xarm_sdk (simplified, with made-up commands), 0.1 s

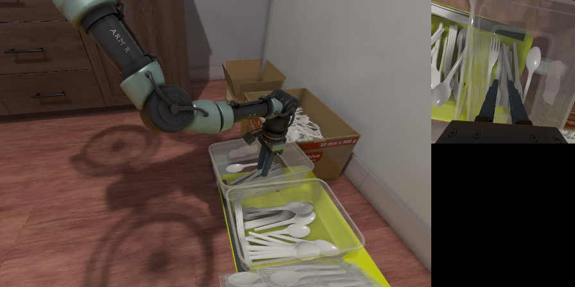R 433 -135 329, -5 4 -100, 21 98 3, 21. Camera 60 -473 836, 39 67 -64, 86 -50 0
arm.set_servo_cartesian([432.8, -135.5, 328.8, 178.5, -3.4, 167.9])
arm.set_gripper_position(224)

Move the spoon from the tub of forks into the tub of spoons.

arm.set_servo_cartesian([437.3, -95.8, 327.9, 179.3, -1.9, 166.9])
